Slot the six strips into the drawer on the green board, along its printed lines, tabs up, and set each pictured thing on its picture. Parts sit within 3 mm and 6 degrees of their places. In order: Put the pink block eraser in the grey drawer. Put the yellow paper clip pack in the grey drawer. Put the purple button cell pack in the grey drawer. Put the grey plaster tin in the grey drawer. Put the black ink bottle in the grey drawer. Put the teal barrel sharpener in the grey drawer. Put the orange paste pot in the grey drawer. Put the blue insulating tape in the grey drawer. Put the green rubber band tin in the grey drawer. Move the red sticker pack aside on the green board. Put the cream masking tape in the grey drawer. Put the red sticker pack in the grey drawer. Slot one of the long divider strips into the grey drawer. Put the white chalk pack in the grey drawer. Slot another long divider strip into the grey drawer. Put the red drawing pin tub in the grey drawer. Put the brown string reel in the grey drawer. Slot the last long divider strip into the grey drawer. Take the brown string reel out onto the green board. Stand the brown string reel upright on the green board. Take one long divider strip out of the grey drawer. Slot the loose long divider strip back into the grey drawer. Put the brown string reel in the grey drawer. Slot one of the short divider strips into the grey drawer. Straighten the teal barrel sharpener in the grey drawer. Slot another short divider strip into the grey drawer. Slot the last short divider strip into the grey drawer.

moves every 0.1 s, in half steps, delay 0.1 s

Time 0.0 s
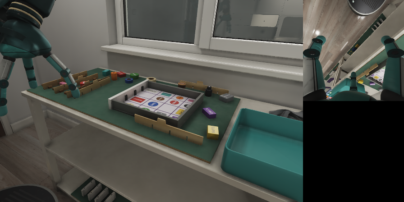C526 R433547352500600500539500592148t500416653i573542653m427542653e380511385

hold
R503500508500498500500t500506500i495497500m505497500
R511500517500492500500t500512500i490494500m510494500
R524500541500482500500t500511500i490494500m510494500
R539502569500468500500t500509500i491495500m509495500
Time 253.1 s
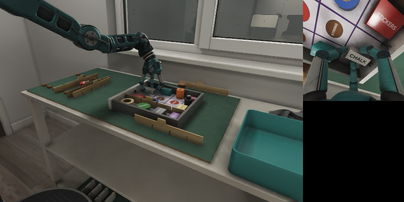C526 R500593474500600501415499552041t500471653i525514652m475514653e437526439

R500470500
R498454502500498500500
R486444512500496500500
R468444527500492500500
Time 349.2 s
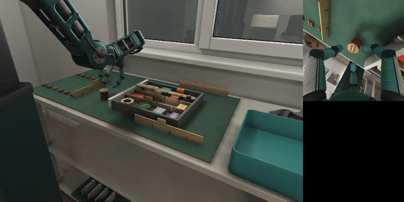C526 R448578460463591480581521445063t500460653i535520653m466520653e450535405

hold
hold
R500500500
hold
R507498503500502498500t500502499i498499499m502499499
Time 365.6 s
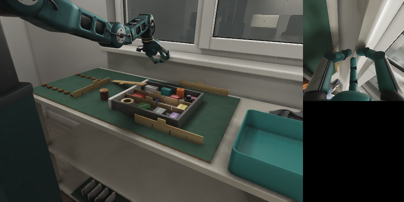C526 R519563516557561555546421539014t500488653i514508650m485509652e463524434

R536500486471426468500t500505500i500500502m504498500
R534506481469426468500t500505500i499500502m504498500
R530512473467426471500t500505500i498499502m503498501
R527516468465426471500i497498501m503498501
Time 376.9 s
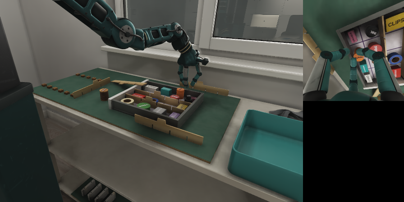C526 R536579462515599504403515481027t500477652i518510652m481511652e468523408

R402496561505474469500
R399498558507474469500t500501500
R399500554509472468500m501500500
R396500550509472468500
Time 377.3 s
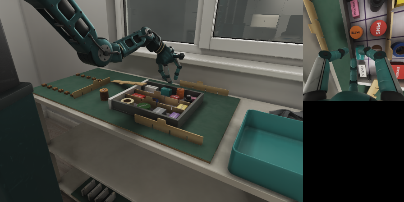C526 R519578473532594512412535467028t500478652i519511653m480511653e450535404

R396500546511472468500
R393502540512472470500
R392502536514472470500
R392502532514472470500
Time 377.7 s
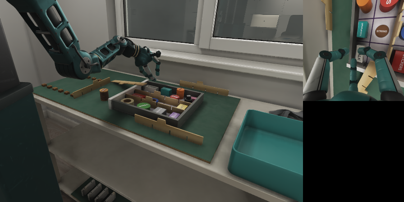C526 R497578481549583528430556455027t500478652i519511653m481511653e436543395

R391504527516472469500
R390504521516472471500
R389504515518472471500
R391504512520472471500
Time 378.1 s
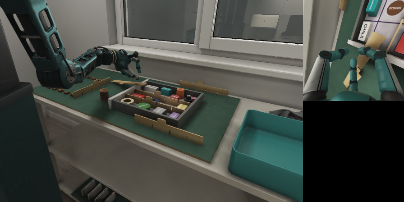C526 R475578486557567547454574451027t500478652i519511653m481511653e427547385

R396510508520474471500
R403516502518476475500
R427520501513480482500
R458522500508488489500
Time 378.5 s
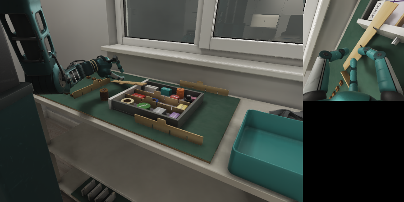C526 R455580487559550564476586455027t500478652i519511653m481511653e424548380

R484514500
R496506501502498500500
hold
hold
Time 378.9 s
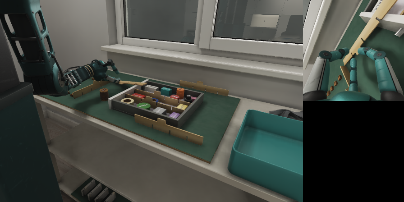C526 R453582488558547566479587456027t500478652i519511653m481511653e423548380

R502508502500500498500
R503518504501500496500
R503532506505500495500
R505542509505498495500
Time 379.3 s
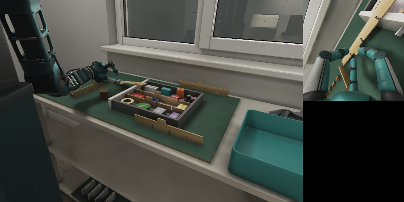C526 R453585488559545567481588457027t500478652i519511653m481511653e423547382

R510542513503498495500
R515536516
R515528518
R515518518
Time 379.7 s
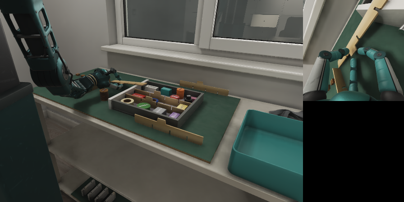C526 R456593491559543568483589459027t500478652i519511653m481511653e423545392

R512510512
R507506507
R505502503
hold
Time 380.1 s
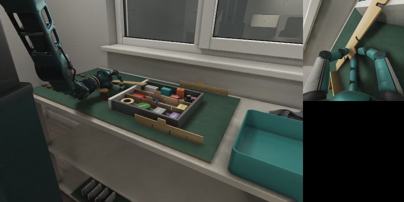C526 R458594493559543568483589458027t500478652i519511653m481511653e423543396

Rm501499500
hold
Rt500502501i497498500m503498500
Rt500504501i495497500m505497500
Rt500505500m505497499
Rt500506500i495497500m505497500
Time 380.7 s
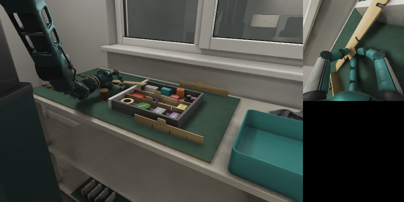C526 R458594493559543568483589458018t500482653i515509653m485508653e423543396

Rt500506500i495497500m505497500
Rt500505500i495497500m505497500
Rt500500499i495497499m506497499
Ri494497499m506496499
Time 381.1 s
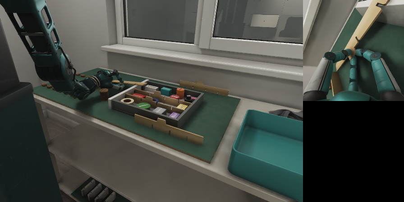C526 R458594493559543568483589458010t500486653i510506653m489507654e423543396

Rt500500499i495497500m507496499
Ri496497500
Rt500509496i491495494m510494493
Rt500517492i482490486m519489485
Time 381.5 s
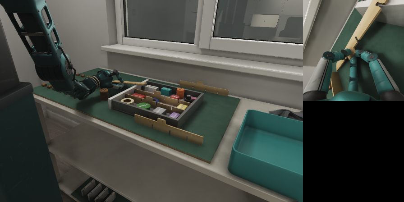C526 R458594493559543568483589458003t500485653i506503653m493504654e423543396

R498500500t500522487i476486478m526485477
R495498497t500520488i477486480m525485479
R491496491t500520489
R483484480
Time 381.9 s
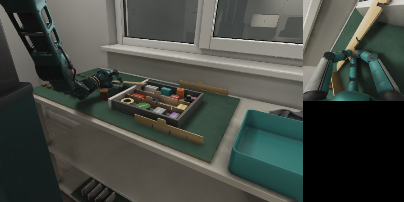C526 R457594493559543568483589458000t500487651i505503651m494503652e423544394

R476468475
R478444475
R483420482502500502500
R495398491505502509500
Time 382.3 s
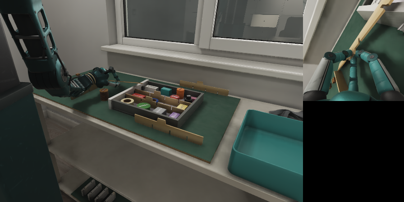C526 R453586488559543568483589458000t500488652i505503651m494503652e423548381

R506388501511506521500
R517390508522514537500
R522402511530522552500
R526416512535526559500
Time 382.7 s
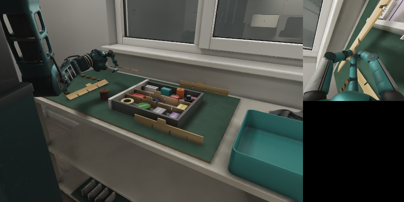C526 R455562489554548569458586473000t500488652i505503651m494503652e424548378

R528430512537528561500
R530444512539530559500
R530454512539532557500
R532462509539532557500
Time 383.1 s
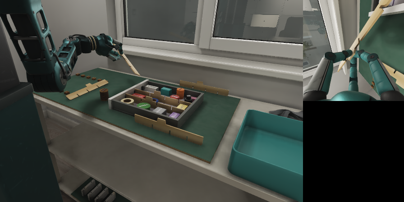C526 R461550491547551572423563506000t500488652i505503651m494503652e424546386

R533468507539534555500
R535474505541536555500
R537478503540536553500
R540480500540538551500
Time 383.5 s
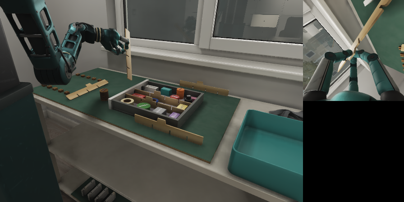C526 R467545493545548575411528536000t500488652i505503651m494503652e426544394

R544482497540540551500
R544484495542542550500
R545488493542542548500
R547494491539544547500
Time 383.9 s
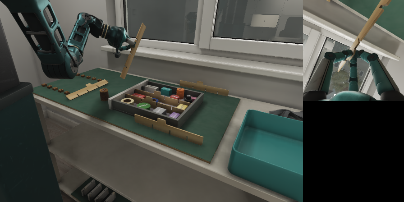C526 R477541492551542575426477563000t500488652i505503651m494503652e429541400

R549502489539544547500
R548512485539546545500
R548522481539548543500
R547530479539548543500
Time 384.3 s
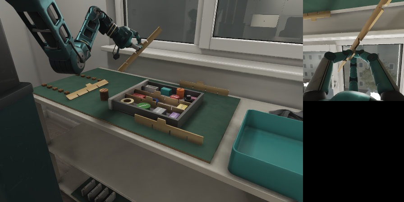C526 R486542489560540569457443570000t500488652i505503651m494503652e433539404

R545536479538546541500
R530526485524530527500
hold
hold
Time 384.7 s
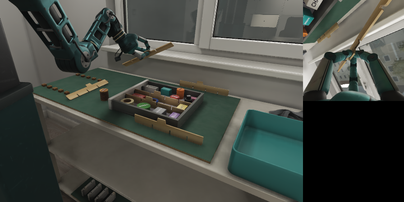C526 R494548486568541561490423563000t500488652i505503651m494503652e437539404

R498498500500500500500
hold
hold
R517522489515520516500
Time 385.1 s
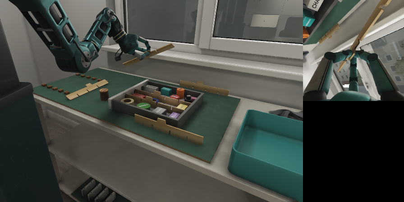C526 R494548486568541561491423563000t500488652i505503651m494503652e437538404

R535542479529542532500
R544548471536554539500
R542538471538554539500
R540526470536554539500
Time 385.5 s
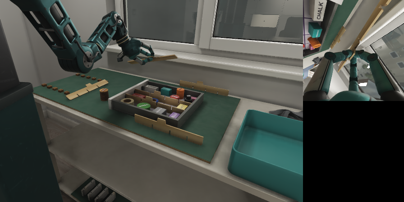C526 R502556480575546547528413540000t500488652i505503651m494503652e441538403

R538510470536556537500
R534494471534558537500
R532484471534558537500
R530478471532558538500
